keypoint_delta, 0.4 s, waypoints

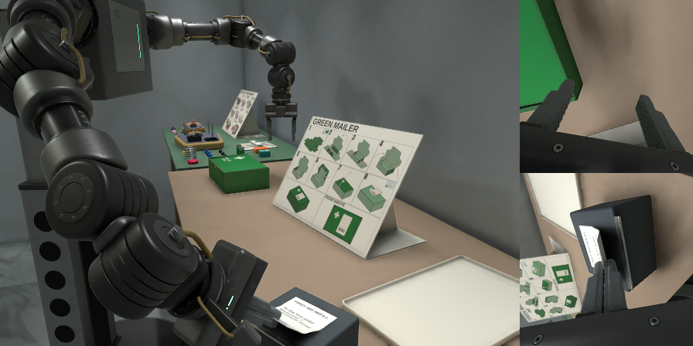R 4 308 440, 55 64 54, -46 77 -45, 0. L 72 248 1394, 0 100 0, 99 0 -13, 72. Base. Camera 1200, -1 26 97, 100 2 0

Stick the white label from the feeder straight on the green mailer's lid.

R511389512501500499501500499 L501501501 B500500500
